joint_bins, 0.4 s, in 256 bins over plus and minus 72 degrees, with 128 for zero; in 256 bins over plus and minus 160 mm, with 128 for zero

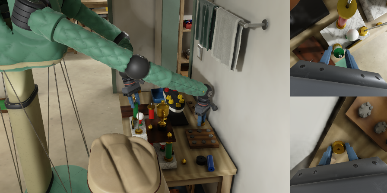R joints 66 15 -100 45 84 -61 72, 950 -131 15, 0 0 -100, -62 -78 0, 43. L joints 50 24 -90 113 36 -78 51, 557 -109 136, 23 -20 -95, -64 -77 0, 42. Torso joints 946. Base. Camera 549 -1619 980, 4 88 -46, 100 -4 0

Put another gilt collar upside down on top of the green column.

134 136 126 143 129 125 134 76 130 132 129 140 119 128 134 134 128 128 128 128
